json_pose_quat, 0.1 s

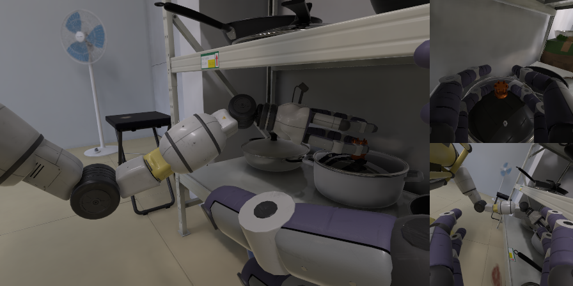R 489 -364 295, 22 97 -7, 91 -18 37, 202, tips 29 -117 235, 29 116 235, -29 116 235, -29 -116 235. L 1046 -163 178, 58 -79 -19, -81 -59 0, 52, tips 29 39 235, 29 -39 235, -29 -39 234, -29 39 235. Camera 285 -424 352, 63 73 -26, 75 -66 -3
{"right": {"position": [0.489, -0.364, 0.295], "rotation": [0.318, -0.476, -0.555, -0.603], "gripper": 0.202, "thumb": [0.029, -0.117, 0.235], "index": [0.029, 0.116, 0.235], "middle": [-0.029, 0.116, 0.235], "ring": [-0.029, -0.116, 0.235]}, "left": {"position": [1.046, -0.163, 0.178], "rotation": [0.286, 0.689, -0.349, 0.568], "gripper": 0.052, "thumb": [0.029, 0.039, 0.235], "index": [0.029, -0.039, 0.235], "middle": [-0.029, -0.039, 0.234], "ring": [-0.029, 0.039, 0.235]}}

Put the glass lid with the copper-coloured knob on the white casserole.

{"right": {"position": [0.489, -0.364, 0.296]}, "left": {"position": [1.030, -0.144, 0.180], "gripper": 0.088, "thumb": [0.029, 0.058, 0.235], "index": [0.029, -0.058, 0.235], "middle": [-0.029, -0.058, 0.234], "ring": [-0.029, 0.058, 0.235]}}
